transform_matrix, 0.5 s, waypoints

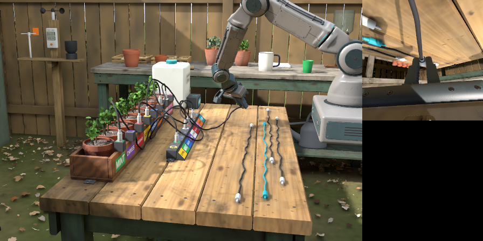R 445 -308 75, -41 -56 -72, 80 -60 0, 12. Base. Camera 324 1576 487, 20 -95 -25, -98 -21 1
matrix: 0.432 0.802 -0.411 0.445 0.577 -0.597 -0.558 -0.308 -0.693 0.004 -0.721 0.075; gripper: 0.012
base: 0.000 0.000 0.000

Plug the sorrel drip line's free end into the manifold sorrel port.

matrix: 0.625 0.666 -0.407 0.475 0.554 -0.746 -0.369 -0.230 -0.549 0.005 -0.836 0.169; gripper: 0.000
